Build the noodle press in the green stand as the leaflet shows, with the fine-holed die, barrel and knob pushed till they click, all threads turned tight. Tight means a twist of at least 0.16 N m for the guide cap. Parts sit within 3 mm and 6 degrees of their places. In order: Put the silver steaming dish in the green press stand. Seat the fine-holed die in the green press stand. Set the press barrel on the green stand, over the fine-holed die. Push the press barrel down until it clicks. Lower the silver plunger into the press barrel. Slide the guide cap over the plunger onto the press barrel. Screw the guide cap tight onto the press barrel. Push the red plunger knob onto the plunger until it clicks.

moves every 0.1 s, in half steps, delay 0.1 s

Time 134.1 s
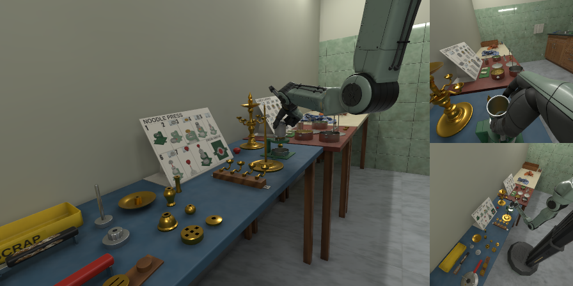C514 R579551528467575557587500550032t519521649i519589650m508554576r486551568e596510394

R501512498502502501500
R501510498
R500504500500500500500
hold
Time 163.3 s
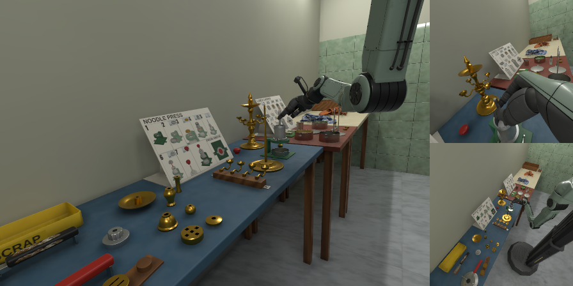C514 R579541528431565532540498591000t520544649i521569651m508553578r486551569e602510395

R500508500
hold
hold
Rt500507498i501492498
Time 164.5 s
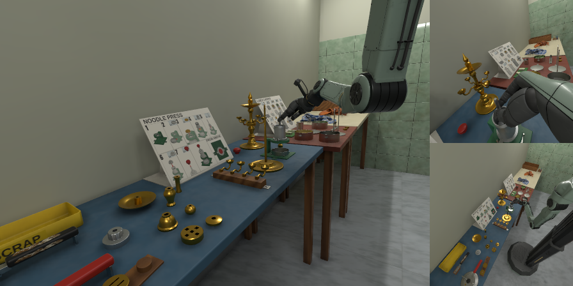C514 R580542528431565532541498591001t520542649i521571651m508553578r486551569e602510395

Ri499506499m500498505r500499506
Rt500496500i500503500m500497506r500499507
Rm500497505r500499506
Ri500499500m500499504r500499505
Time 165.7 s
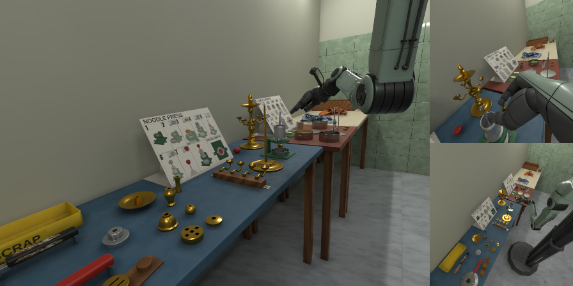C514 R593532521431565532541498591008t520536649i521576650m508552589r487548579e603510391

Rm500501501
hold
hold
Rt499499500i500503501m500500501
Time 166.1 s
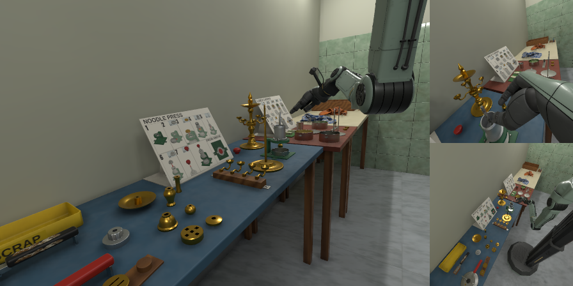C514 R593532521431565532541498591009t520536649i521576650m508552590r487548579e603510391

R500500500t499489502i500515503m499501513
Rt499471503i502530503m498513538
Rt500458500i505537500m498547555
Rt501462496i509533496m500564545
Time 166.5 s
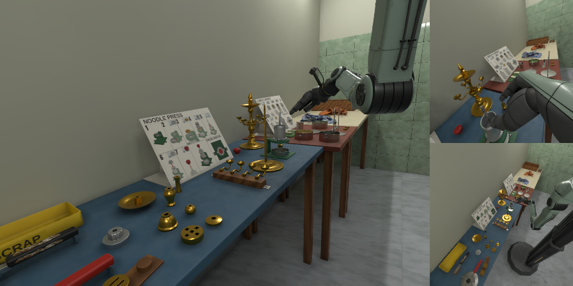C514 R593532522431565532541498591056t519510652i523605653m506565629r487548579e603510391

Ri508520496m502558521
Rm503534503
hold
hold
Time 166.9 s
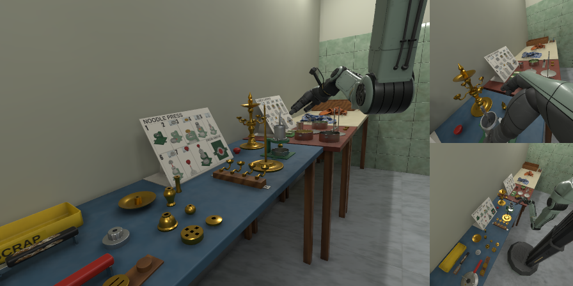C514 R593532522431565532541498591115t520488647i530625649m508625650r487548579e603510391

Rm500501500
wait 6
R503482481499492497500t500507501i500498500m500498500
R502464458498484492500t500511501i500495500m500494500
R487454436497478489500t500513501i500492500m500491500
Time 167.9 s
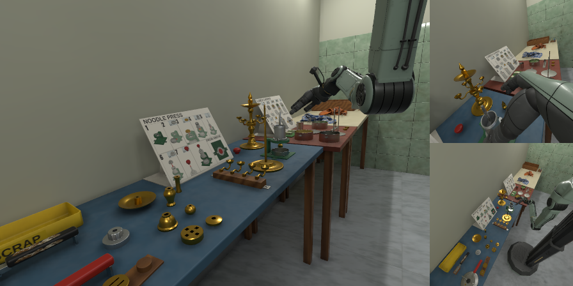C514 R593529519431566529537498593114t520491648i530623650m508625650r487548579e604511390

R470450420497474489500t500512500i500491500m500489500
R455452414497470489500t500511500i500490500m500489500
R447458414497470489500t499511500i500490500m500489500
R438464416498468487500t499509500i500489500m500489500
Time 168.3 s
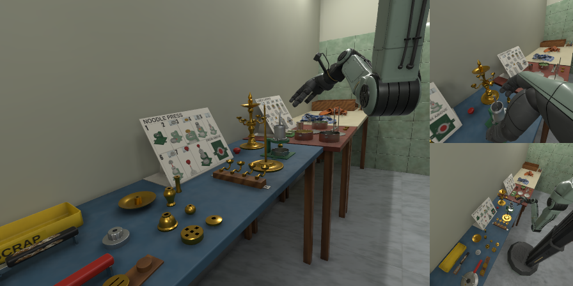C514 R586519501433573515518497598086t520506648i530611650m508612650r487548579e602511383

R432470420498466487500t500508500i500489500m500489500
R426476423498464487500i500489500m500489500
R422484426499464486500t500504500i500494500m500495500
R417490430501464485500t500503500i500496500m500495500
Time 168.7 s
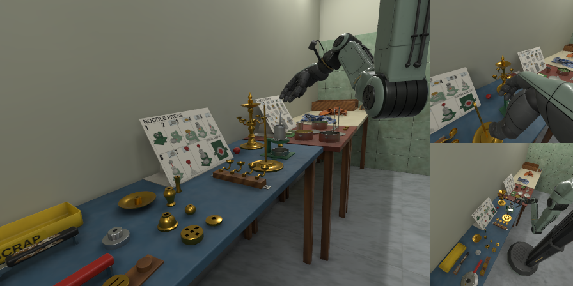C514 R571514483439580498494497600063t520515648i530597650m508598650r487548579e600511378

R414496433501464485500t500503500m500499500r500500499
R411504433502464488500t500499500m500499500r500500501
R410510435503464486500t500501500m500499500
R409514437505466487500t500504500i500497500m500497500r500500499
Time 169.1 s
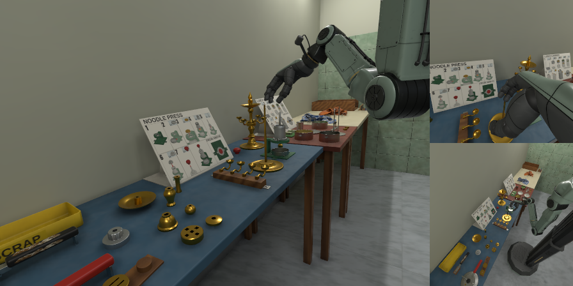C514 R552514468452586485468498595059t520517648i530595650m508596650r487548580e601511375

R408520439505466487500t500502500i500499500m500499500r500500499
R407524440506466489500t500499500r500499500
R407528440507468490500t500498500r500500501
R410530440507470490500
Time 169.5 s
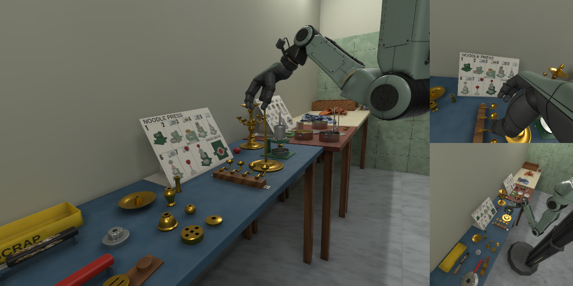C514 R533519455466592479445499583057t520519648i530594650m508595650r487548579e601511375

R410532440507470490500
R410534440508472493500
R410536440508474493500
R413538439508474493500
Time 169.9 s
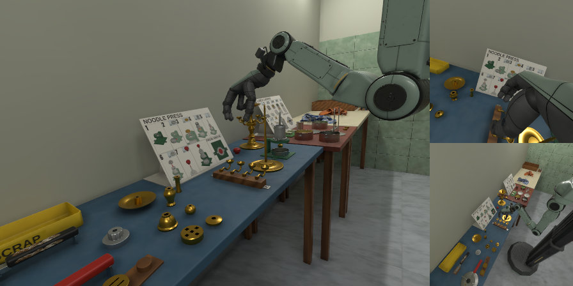C514 R513526442478595479428499569057t519518648i530594650m508595650r487548580e600511378

R414538440507474495500
R415538438509476496500
R414540437509478496500
R414542435509478496500
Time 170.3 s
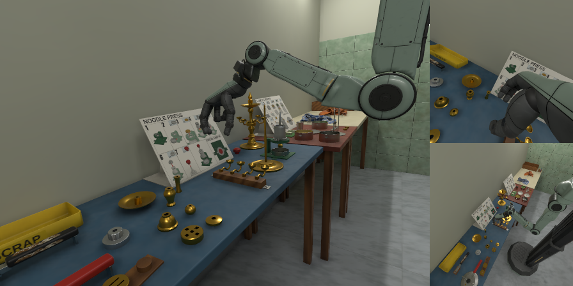C514 R495535429488598482416500555058t519518648i530594650m508595650r487548580e595511381

R416540436508478498500
R419540436508478498500
R420542434508480498500
R418542433508480498500
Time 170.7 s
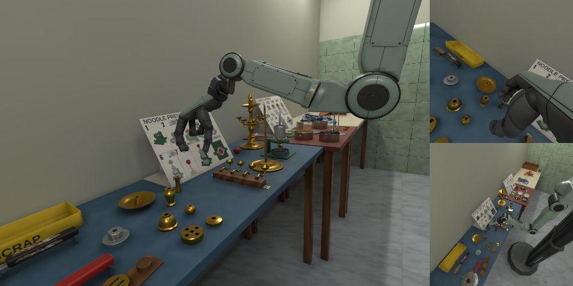C514 R477544415494599487408500540058t519518648i530594650m508595650r487548580e585510383

R418540433507480499500
R421540432507482499500
R421542432507482499500
R422542430509482500500
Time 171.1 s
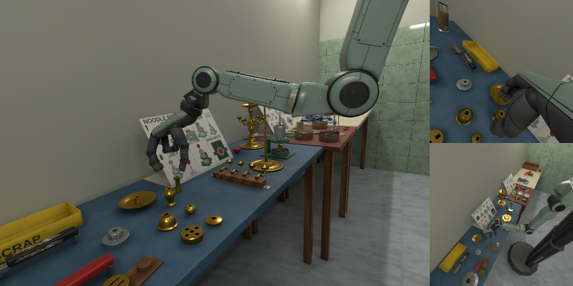C514 R459554401499600492404501526058t519518648i530594650m508595650r487548580e572507383

R422542430508482502500
R425542429506484501500
R426540430506484501500
R438534439506486501500
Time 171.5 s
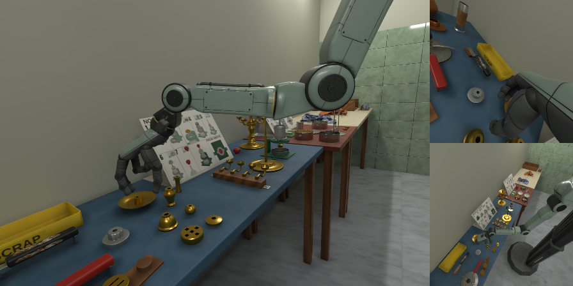C514 R443563386501600497401501514058t519518648i530594650m508595650r487548580e557501381

R452526454504490502500
R475514475502494501500
R493504492
hold
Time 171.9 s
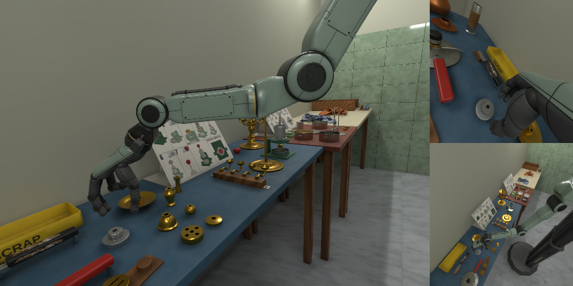C514 R434568378501600501400501507058t519518648i530594650m508595650r487548580e549498379

hold
R493512496t500502500i500499500m500498500
R489526492t500505500i500495500m500495500
R488536489
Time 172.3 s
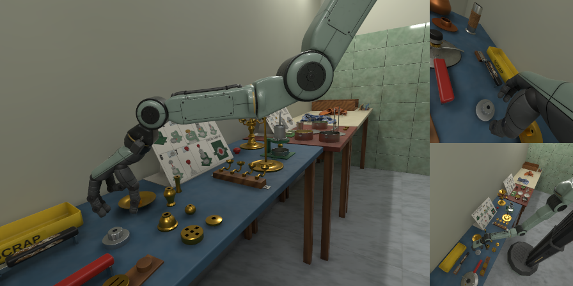C514 R433570377501600500400501507056t520518648i530594650m508594650r487548580e547497379

R489540487t500499500i501500500m500499500
R492534489t500504500i500499500m500498500r500500499
R496530491t500500501i500499500r500500499
R498524492t500501500i500499500m500499500r500499500
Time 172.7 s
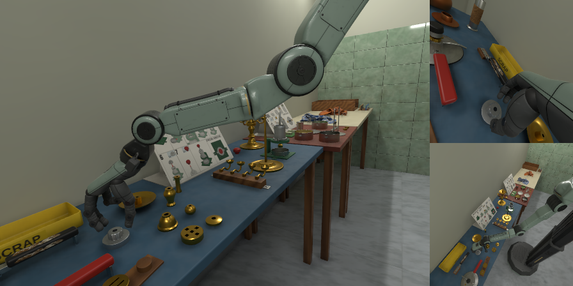C514 R431578375501600500400501507049t520522649i531591650m508590650r487548579e542493378

R498518495t500504500i500497500m500497500r500500499
R499510497t500502500i501500500m500499500r500500501
Rt500501500i500499500
Rm500501500r500500501
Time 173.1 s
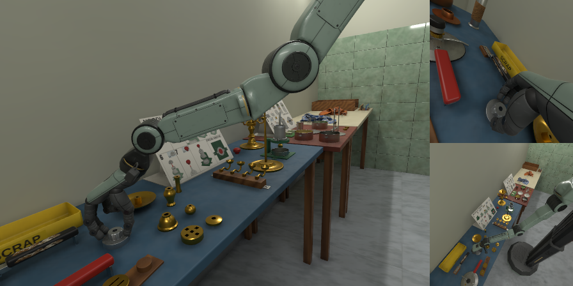C514 R431581374501600500400500507045t520525649i531589650m508588650r487548580e541492377

hold
Rt500502500i500499500m500499500
Rt500505500i500496500m500495500
Rt500505500i500496500
Rt500505500i500496500m500495500
Rt500504500i500496500m500495500
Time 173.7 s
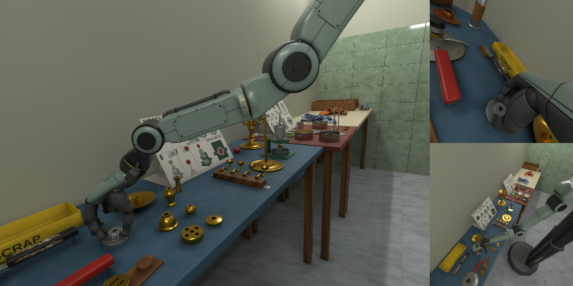C514 R431581374500600500400500507037t520528649i531585650m508584650r487548580e541493377

Rt500499500i500496500m500495500
Rt500499500i500496500m500495500
Ri500496500m500495500
Ri500496500m500495500
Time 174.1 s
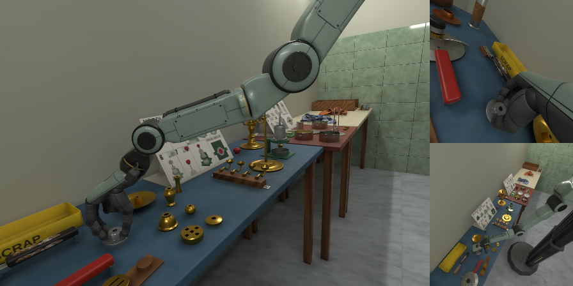C514 R431581374500600500400500507033t520528649i531580650m508579650r487548580e541493377

Ri500496500m500495500
Ri500496500m500495500
Ri500495500m500500499
Ri500495500
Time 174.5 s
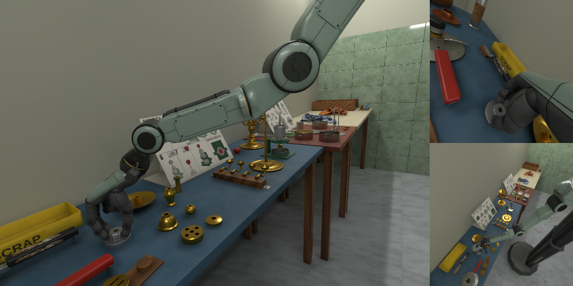C514 R431581374500600500400500507030t520526649i531575650m508575650r487548580e541493377

Ri500495500
Rt500513498i499497499m500495499r500500499
Rt502523495i498493497m499490497r500500496
Rt503531492i498489496m499487496
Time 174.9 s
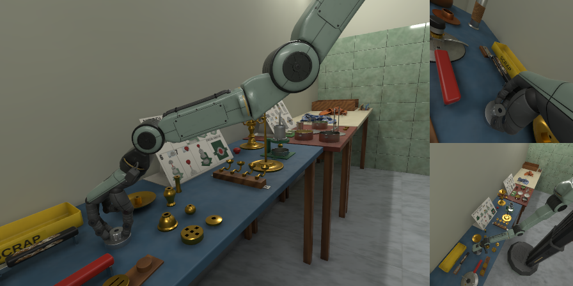C514 R431581374500600500400500507028t519527649i531573650m508575649r487548579e541493377

Rt503528492i498488496r500500496
Rt503528492i498487495m500487495r500500497
Rr500500497
Rr500500497
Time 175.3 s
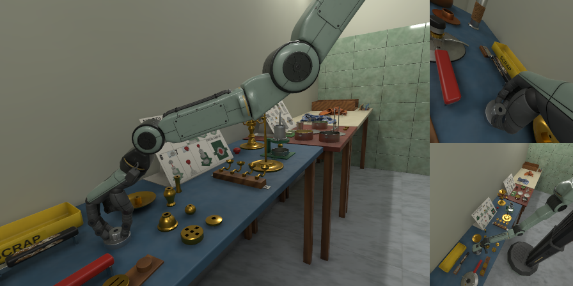C514 R431581374500600500400500507026t520529649i531573650m508574649r487548574e541493377

R500498500i498487496r500501497
R500488500
R503474504r500501497
R516462525
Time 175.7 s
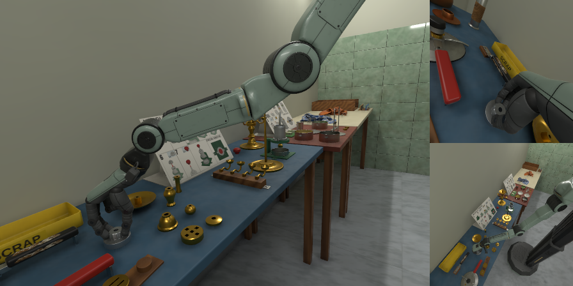C514 R431579374501600500400501507026t520529649i531574650m508574650r487549571e543494377

R533456548
R544454562499500502500t502527492r500501498
R549454572
R556456578
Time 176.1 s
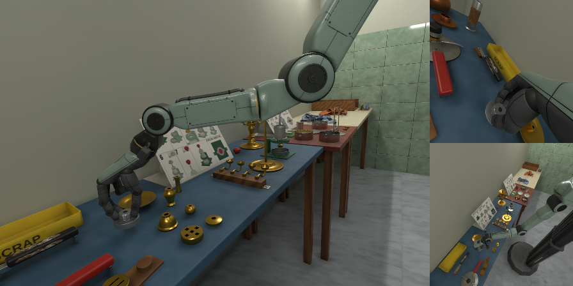C514 R438570385499600500400499507026t520529649i531574650m508574650r487550568e556501382

R556456581r500501499
R555458582
R555460582
R557462583
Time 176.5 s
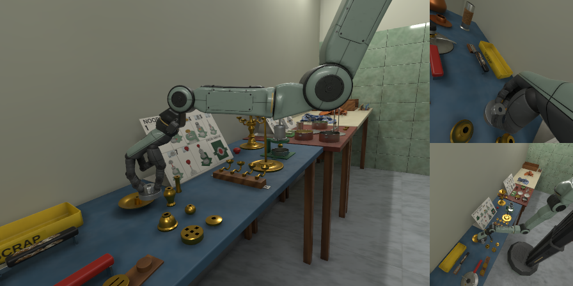C514 R451560402499600500400499507026t520529649i531574650m508575650r486551567e567505386

R556462585
R556462585
R556462585
R556464585
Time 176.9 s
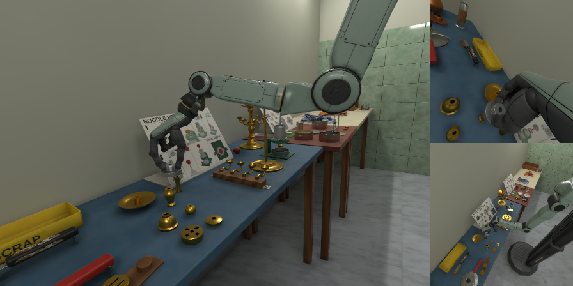C514 R464552420499600500400499507026t520529649i531574650m508575650r486551567e574507390

R558464586500498500500
R558466586
R558466586
R558466586501498498500
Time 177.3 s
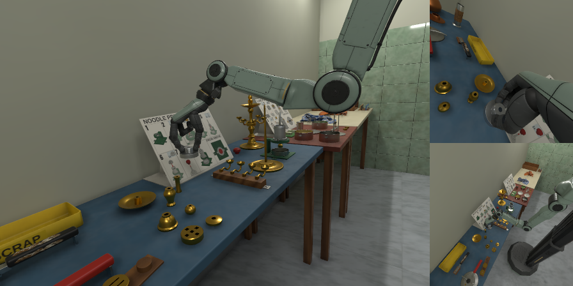C514 R477544439498600500400498506026t520529649i531574650m508575650r486551567e577507395

R558466586
R558468586501498498500
R558468586
R561468585501498498500
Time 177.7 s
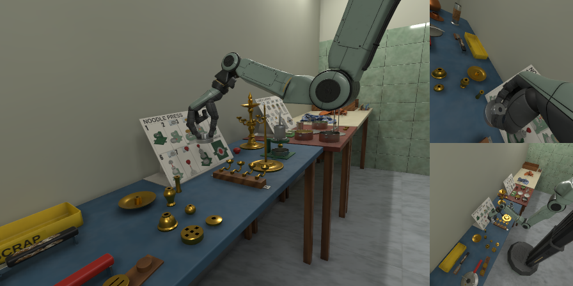C514 R490537458499600500400499504026t520529649i531574650m508575650r486551567e578506403

R561470585500496500500
R561472585500496500500
R562472584501496498500
R562472584501496498500
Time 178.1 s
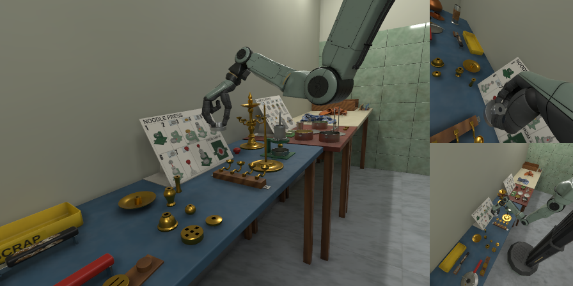C514 R504530476498600500400498502026t520529649i531574650m508575650r486551567e579502414

R563474582501494498500
R564474580501494498500
R565476581501494498500
R565476581501494498500
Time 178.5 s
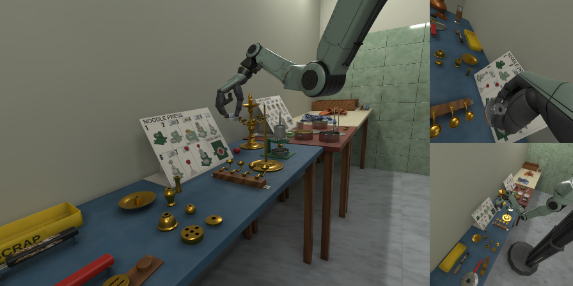C514 R518525494499600501400499497026t520529649i531574650m508575650r486551567e581496427

R568478580500492500500
R572480578500492500500
R573482576501492498500
R575484572501490498500
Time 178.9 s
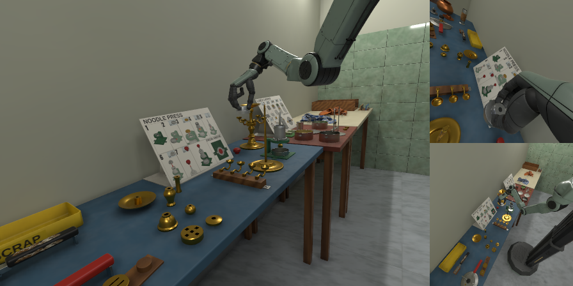C514 R534520512498600500400498491026t520529649i531574650m508575650r486551567e585487442

R579486568501486498500
R584490564501486498500m499486494
R588496557501484498500
R595504543501480498500
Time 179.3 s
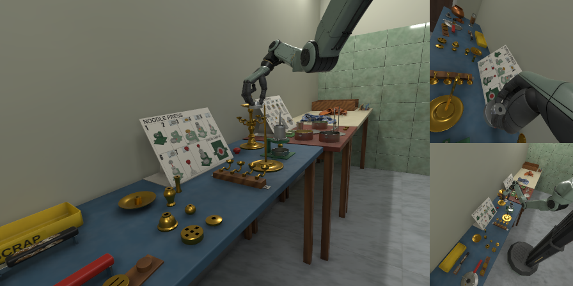C514 R552518526499600500402499481026t520529649i531574650m508574650r486551567e593475455

R599512524502478496500
R591518504502480496500
R573520487501484498500
R546514482501490498500
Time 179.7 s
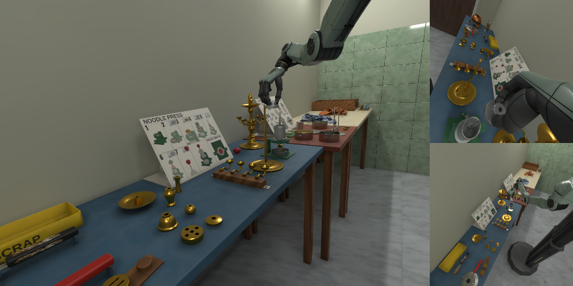C514 R573521530500600501406500466026t520529649i531574650m508574650r486551567e601471459

R520508488
hold
hold
hold
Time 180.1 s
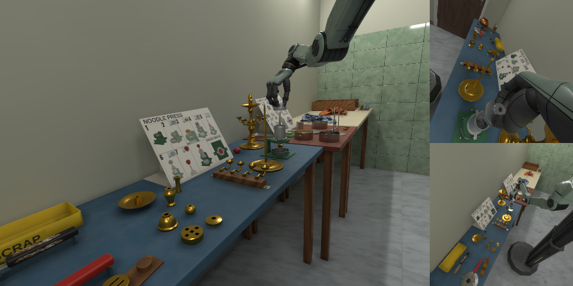C514 R577523528500600501407501463026t520529649i531574650m508574650r486551567e602472458

hold
R500504500
R500514500
R500522500
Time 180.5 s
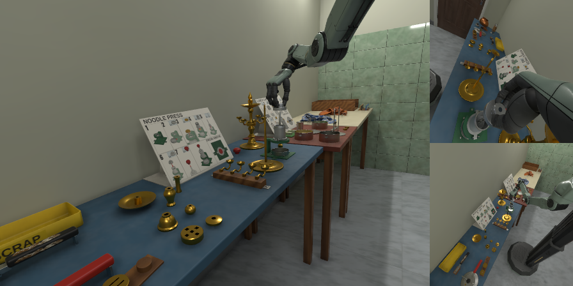C514 R577524528501600501407501463026t520529649i531574650m508574650r486551567e602472458

R500524500
R500526500
R500528500
R500530500
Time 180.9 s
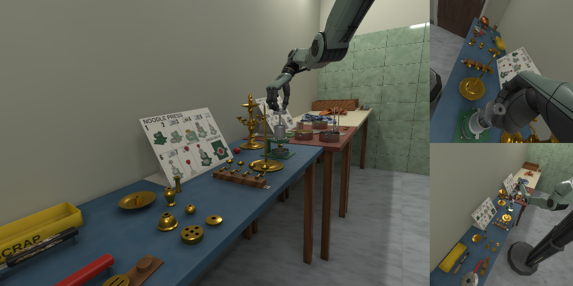C514 R577529528501600501407501463026t520529649i531574650m508574650r486551567e602472458

R499532502
R499534502
R500536500
R500532500t501526492m499485493
